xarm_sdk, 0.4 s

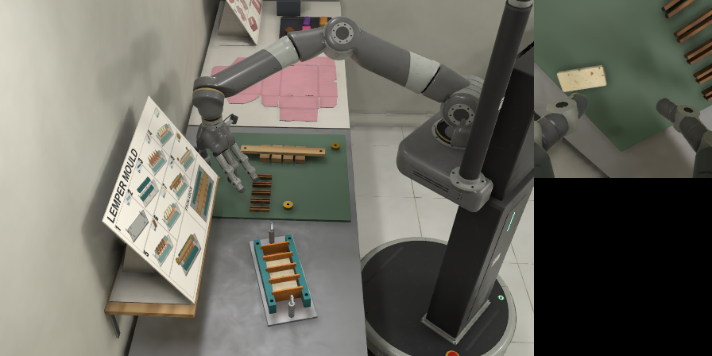R 573 479 87, -4 0 -100, -100 -7 4, 77, tips 0 -52 176, 30 125 157, 0 48 178, -30 122 159. Base. Camera -472 1307 1269, 52 -52 -68, -72 -70 -2
arm.set_servo_cartesian([572.8, 478.9, 87.1, 177.9, 0.0, -85.9])
arm.set_gripper_position(429)
arm.move_thumb(0.0, -51.6, 175.7)
arm.move_index(30.3, 124.7, 156.9)
arm.move_middle(0.0, 48.5, 178.1)
arm.move_ring(-30.3, 122.4, 159.1)
base.move(0.0, 0.0, 0.0)

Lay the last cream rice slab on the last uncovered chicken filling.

arm.set_servo_cartesian([629.5, 476.0, 76.4, 178.5, 0.0, -74.9])
arm.set_gripper_position(428)
arm.move_thumb(0.0, -51.9, 175.7)
arm.move_index(30.3, 124.3, 157.0)
arm.move_middle(0.0, 48.8, 178.2)
arm.move_ring(-30.3, 125.3, 156.4)
base.move(0.1, 0.0, 0.0)
